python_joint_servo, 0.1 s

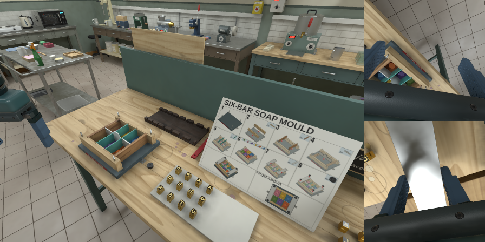R joints 97 79 -118 56 -77 74 -71, 379 -674 138, 0 0 -100, 71 -71 0, 49. L joints 133 68 -125 104 -74 92 -149, 421 371 316, 1 0 -100, 0 100 0, 110. Torso joints 510. Base. Head 0 36. Camera 117 0 594, 81 0 -59, 0 -100 0
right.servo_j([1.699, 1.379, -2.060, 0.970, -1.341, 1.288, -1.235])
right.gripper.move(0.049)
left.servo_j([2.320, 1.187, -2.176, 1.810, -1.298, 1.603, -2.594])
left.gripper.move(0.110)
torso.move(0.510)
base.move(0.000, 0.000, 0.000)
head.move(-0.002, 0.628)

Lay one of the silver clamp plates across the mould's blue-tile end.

right.servo_j([1.704, 1.383, -2.059, 0.976, -1.346, 1.292, -1.231])
right.gripper.move(0.039)
left.servo_j([2.321, 1.190, -2.176, 1.812, -1.299, 1.603, -2.595])
base.move(0.012, 0.028, -0.045)
